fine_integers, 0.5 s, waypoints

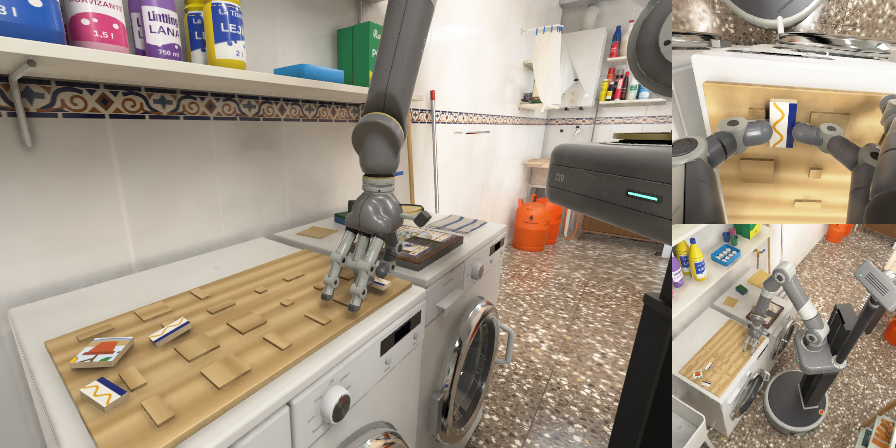R 379 -220 40, 2 2 -100, 61 79 3, 19, tips 0 -24 158, 30 106 171, 0 19 160, -30 106 170. Base. Camera 425 402 324, 5 -96 -27, -100 -4 -1
37939,-21957,3962,10030,29638,365,1900,0,-2365,15824,3034,10555,17107,0,1864,16008,-3034,10610,17047,0,0,0

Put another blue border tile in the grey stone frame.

37714,-22629,5272,10033,29644,374,437,0,-1749,15559,3034,9855,17507,0,915,15571,-3034,9810,17547,13,-3,0
